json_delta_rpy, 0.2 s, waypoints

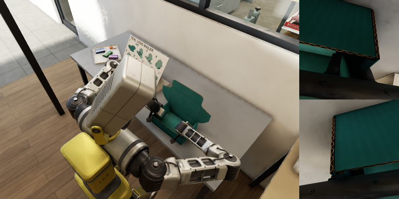R 461 -150 801, 45 -2 -89, 4 100 -1, 9. L 475 75 815, 48 -3 -88, 4 100 -1, 27. Base. Camera -140 -371 1791, 50 45 -74, 67 -74 0

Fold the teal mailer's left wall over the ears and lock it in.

{"right": {"position": {"x": 2.4, "y": -0.7, "z": -9.1}, "rotation": {"roll": 0.1, "pitch": -1.2, "yaw": -0.2}, "grip": 0.00}, "left": {"position": {"x": -1.7, "y": 5.7, "z": -3.4}, "rotation": {"roll": 0.4, "pitch": 0.7, "yaw": 0.0}, "grip": 0.16}}
